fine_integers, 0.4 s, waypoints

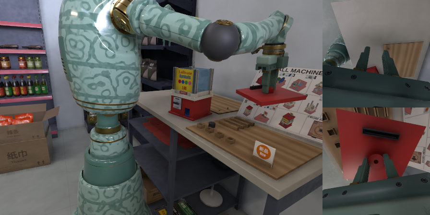R 484 -472 1024, 14 1 -99, 99 6 14, 33. L 507 339 1186, 0 0 -100, 95 -30 0, 30. Base. Camera -174 -877 1143, 45 84 -29, 88 -47 3
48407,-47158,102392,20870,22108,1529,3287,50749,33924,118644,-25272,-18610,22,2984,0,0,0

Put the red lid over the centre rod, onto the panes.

46110,-33416,108342,25777,17740,1959,0,50732,33934,118658,-25303,-18589,24,2984,5,-3,-2
